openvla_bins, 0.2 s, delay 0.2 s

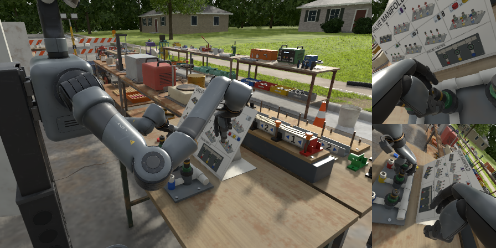R 135 46 886, 0 92 39, -12 -39 91, 37, tips 16 20 123, 26 74 124, 6 74 125, -13 40 66. L -57 107 1098, 0 92 39, -58 32 -75, 37, tips 17 -20 124, 26 -74 125, 6 -74 125, -13 -40 67. Base. Camera 665, 0 -92 -39

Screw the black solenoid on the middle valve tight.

128 128 128 128 128 128 100 128 128 128 128 128 128 128 128 128 128 128 128 128 128 128 128 128 128 70 128 126 128 128 130 128 128 130 128 128 128 128 128 128 128
